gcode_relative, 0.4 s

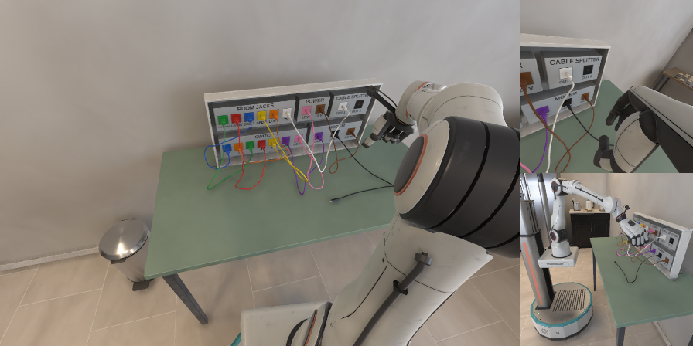R 629 -313 190, 24 21 -95, 66 -75 0, 12, tips 25 43 155, 25 91 157, 9 62 105, -14 57 94, -30 55 84. Base. Camera 23 147 660, 71 -7 -70, -10 -100 0

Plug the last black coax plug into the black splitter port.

G91 G1 X-30.9 Y15.7 Z-6.5 A0.6 B-0.7 C16.2 S12.3
